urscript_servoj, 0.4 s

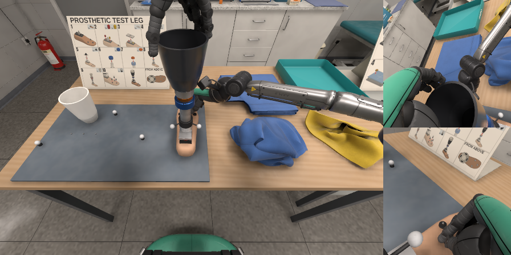R joints 87 38 -93 92 -93 34 -149, 543 17 860, -22 42 -88, 87 49 2, 0, tips 9 51 121, 18 48 125, 6 44 74, -10 41 66, -22 39 59. L joints 120 41 -79 107 100 -74 22, 450 18 1150, -1 0 -100, -65 76 1, 96, tips 15 15 121, 21 -109 122, 4 -108 124, -13 -109 120, -28 -106 101. Torso joints 222. Base. Head 0 42. Camera 145 1 1267, 64 0 -77, 0 -100 0
servoj([1.5102, 0.6595, -1.6264, 1.6094, -1.6269, 0.5924, -2.5926]) # right
rq_move(255) # right
set_thumb([0.009, 0.051, 0.121]) # right
set_index([0.018, 0.048, 0.125]) # right
set_middle([0.006, 0.044, 0.074]) # right
set_ring([-0.010, 0.041, 0.066]) # right
set_little([-0.022, 0.039, 0.059]) # right
servoj([2.0945, 0.7090, -1.3790, 1.8662, 1.7528, -1.2956, 0.3918]) # left
rq_move(0) # left
set_thumb([0.015, 0.015, 0.121]) # left
set_index([0.021, -0.109, 0.122]) # left
set_middle([0.004, -0.108, 0.124]) # left
set_ring([-0.013, -0.109, 0.120]) # left
set_little([-0.028, -0.106, 0.101]) # left
set_torso([0.222])
set_base([0.000, 0.000, 0.0000])
set_head([0.0003, 0.7317])

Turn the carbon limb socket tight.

servoj([1.4966, 0.6508, -1.6366, 1.5933, -1.6282, 0.5914, -2.6006]) # right
set_thumb([0.015, 0.043, 0.124]) # right
set_index([0.017, 0.050, 0.126]) # right
set_little([-0.021, 0.039, 0.059]) # right
servoj([2.3042, 0.5459, -1.5476, 1.9005, 1.5266, -1.5704, 1.3368]) # left
rq_move(5) # left
set_thumb([0.015, 0.006, 0.124]) # left
set_index([0.021, -0.103, 0.125]) # left
set_middle([0.004, -0.104, 0.125]) # left
set_ring([-0.012, -0.103, 0.121]) # left
set_little([-0.028, -0.103, 0.103]) # left
set_base([0.000, 0.000, 0.0001])
